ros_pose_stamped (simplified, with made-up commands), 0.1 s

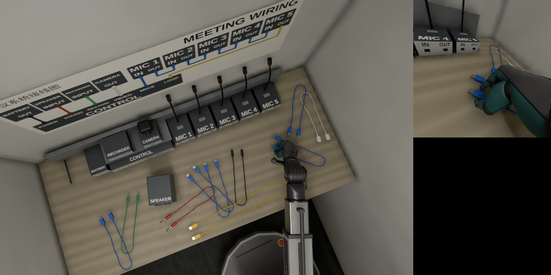R 713 -268 17, 27 22 -94, 60 -80 -2, 4, tips 15 35 122, 16 71 123, 7 36 87, -8 32 78, -18 32 70. Base. Camera 669 118 1404, 17 -7 -98, -42 -91 0
pose: {position: {x: 0.7130, y: -0.2676, z: 0.0169}, orientation: {x: -0.934, y: -0.308, z: -0.166, w: 0.065}}
gripper: {position: 0.0035}
thumb: {thumb_x: 0.0153, thumb_y: 0.0352, thumb_z: 0.1219}
index: {index_x: 0.0156, index_y: 0.0712, index_z: 0.1232}
middle: {middle_x: 0.0066, middle_y: 0.0364, middle_z: 0.0870}
ring: {ring_x: -0.0084, ring_y: 0.0317, ring_z: 0.0782}
little: {little_x: -0.0183, little_y: 0.0323, little_z: 0.0702}
base: {forward: 0.0000, left: 0.0000, turn_left: 0.000}

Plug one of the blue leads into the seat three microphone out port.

gripper: {position: 0.0016}
thumb: {thumb_x: 0.0153, thumb_y: 0.0387, thumb_z: 0.1218}
index: {index_x: 0.0156, index_y: 0.0717, index_z: 0.1233}
middle: {middle_x: 0.0066, middle_y: 0.0364, middle_z: 0.0871}
ring: {ring_x: -0.0086, ring_y: 0.0320, ring_z: 0.0779}
little: {little_x: -0.0183, little_y: 0.0329, little_z: 0.0712}
